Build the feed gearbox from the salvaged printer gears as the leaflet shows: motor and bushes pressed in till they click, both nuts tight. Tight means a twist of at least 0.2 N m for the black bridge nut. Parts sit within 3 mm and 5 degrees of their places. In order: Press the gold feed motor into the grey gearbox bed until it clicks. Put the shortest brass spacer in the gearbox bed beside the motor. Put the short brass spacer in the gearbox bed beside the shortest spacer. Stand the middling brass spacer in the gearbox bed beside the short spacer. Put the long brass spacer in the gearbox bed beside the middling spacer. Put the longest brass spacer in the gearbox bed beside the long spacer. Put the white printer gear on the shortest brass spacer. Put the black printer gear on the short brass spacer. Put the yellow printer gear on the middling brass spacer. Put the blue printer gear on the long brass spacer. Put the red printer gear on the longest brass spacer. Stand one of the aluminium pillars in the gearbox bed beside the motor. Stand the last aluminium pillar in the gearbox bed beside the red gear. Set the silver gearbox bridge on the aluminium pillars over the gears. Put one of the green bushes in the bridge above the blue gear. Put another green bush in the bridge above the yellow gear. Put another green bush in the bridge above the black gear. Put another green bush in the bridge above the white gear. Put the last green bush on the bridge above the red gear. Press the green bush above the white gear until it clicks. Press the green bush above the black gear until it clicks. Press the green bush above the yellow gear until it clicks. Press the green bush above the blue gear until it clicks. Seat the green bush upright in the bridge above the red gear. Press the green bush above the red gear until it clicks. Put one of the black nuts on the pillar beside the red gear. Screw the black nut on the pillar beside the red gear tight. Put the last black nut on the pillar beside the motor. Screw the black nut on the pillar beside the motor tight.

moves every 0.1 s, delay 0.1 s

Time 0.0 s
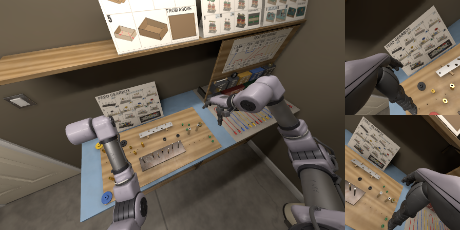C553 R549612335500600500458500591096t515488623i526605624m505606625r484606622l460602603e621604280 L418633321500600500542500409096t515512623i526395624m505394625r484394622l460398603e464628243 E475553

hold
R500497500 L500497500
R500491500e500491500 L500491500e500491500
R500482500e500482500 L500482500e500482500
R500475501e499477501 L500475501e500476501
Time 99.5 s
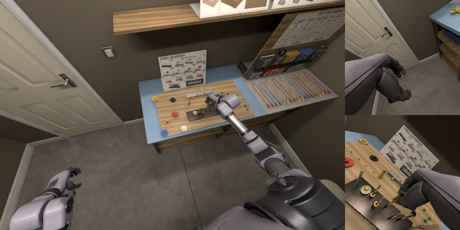C562 R569681371500599512462489592007t516536625i522560625m505557626r489553622l470554609e607635267 L380665248500600500549500413044t515482624i523424626m505424625r487424622l466423609e423637153 E471562

R500524500i499493497m500494497
R500524500t500511496
R499523500t500512496
R500524500
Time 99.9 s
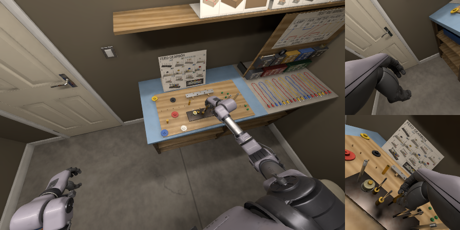C562 R569691371500599511462489592007t515537625i522559625m505557626r489553622l470554609e602639265 L380665248500600500549500413044t515482624i523424626m505424625r487424622l466423609e423637153 E471562

R500524499t501512496i500494498
R500516499t501513496
R500508500
R500503500t502514496i499493498m500493497
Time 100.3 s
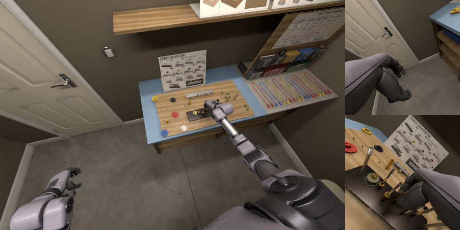C562 R569700371500599511462489592007t515537624i522559625m505558626r489553622l470554609e597641265 L380665248500600500549500413044t515482624i523424626m505424625r487424622l466423609e423637153 E471562

Rt501511496i500494498
hold
hold
Rt501511497
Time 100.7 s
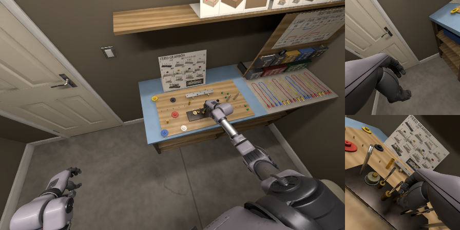C562 R569701371500599512462489592007t515537624i522559625m505558626r489553622l470554609e597641265 L380665248500600500549500413044t515482624i523424626m505424625r487424622l466423609e423637153 E471562

Rt501509498i500495499m500495498
Rt500503499i500498499m500498499
R500501500t500500499i500501500m500501500
Rt500499500r500501500l500501500
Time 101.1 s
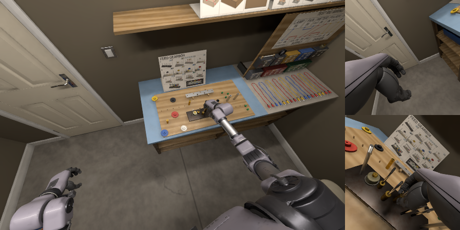C562 R569701371500599512462489592008t515536625i522560625m505558626r489553622l470554609e597641265 L380665248500600500549500413044t515482624i523424626m505424625r487424622l466423609e423637153 E471562

R500500500i500501500m500501500r500502500l500502500
R500498499t500499500i500501500m500501500
R500495499t500497500i500503500m500503500r500504500l499504500
R499486500t500493499i501508500m500508499r499508500l499506500
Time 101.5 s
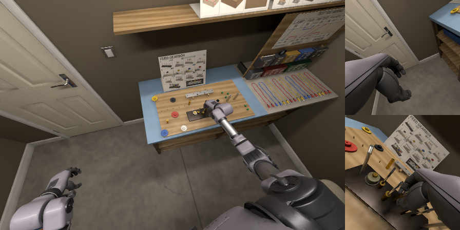C562 R569700371500599512462489592011t515534625i522561625m505560626r489555622l470556609e597641265 L380665248500600500549500413044t515482624i523424626m505424625r487424622l466423609e423637153 E471562

R498475500t500490500i501510500m500511499r499512500l498511500
R494461499500498500500t500489500i501512500m500512499r499515500l497515500
R488454496500497500500t500489500i501511500m500510500l497513500
R479459493499495500500i501507500r499510500l498510500
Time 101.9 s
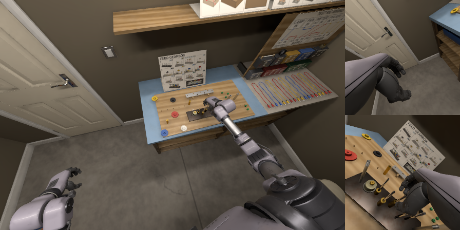C562 R568688370500599512460489591034t515524624i523573625m505572625r487569622l467569610e601639265 L380665248500600500549500413044t515482624i523424626m505424625r487424622l466423609e423637153 E471562

R470469490499493500500i500502500
R460485488499490501500i500499500
R453500486499489501500l500501500
R449508484498488501500
